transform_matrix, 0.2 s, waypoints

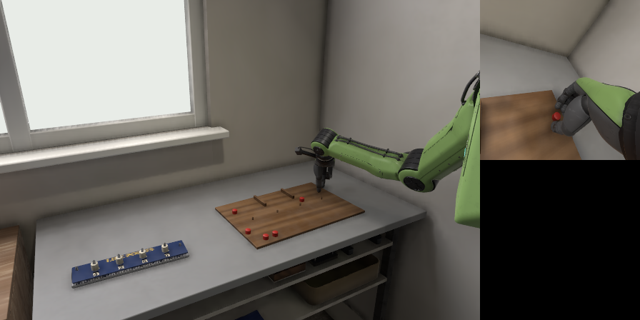R 514 -536 24, 0 0 -100, 23 -97 0, 27, tips 15 26 124, 23 67 125, 6 68 125, -10 40 66. Base. Camera 157 577 538, 49 -80 -34, -85 -52 -1
matrix: 0.973 0.232 -0.001 0.514 0.232 -0.973 -0.003 -0.536 -0.002 0.003 -1.000 0.024; gripper: 0.027; thumb: 0.015 0.026 0.124; index: 0.023 0.067 0.125; middle: 0.006 0.068 0.125; ring: -0.010 0.040 0.066
base: 0.000 0.000 0.000

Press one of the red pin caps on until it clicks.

matrix: 0.973 0.231 -0.001 0.514 0.231 -0.973 -0.003 -0.537 -0.002 0.003 -1.000 0.024; gripper: 0.020; thumb: 0.015 0.031 0.124; index: 0.023 0.064 0.125; middle: 0.006 0.064 0.125; ring: -0.010 0.040 0.065
